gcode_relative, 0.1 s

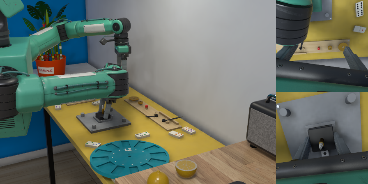R 444 261 800, -25 -6 -97, -24 97 1, 55. L 551 339 990, 0 0 -100, 0 100 0, 110. Base. Camera 227 -1295 1461, 23 92 -33, 97 -24 0

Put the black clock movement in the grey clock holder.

T1 G91 G1 X-0.1 Y0.3 Z1.3 A0.0 B0.0 C0.0 S42.0
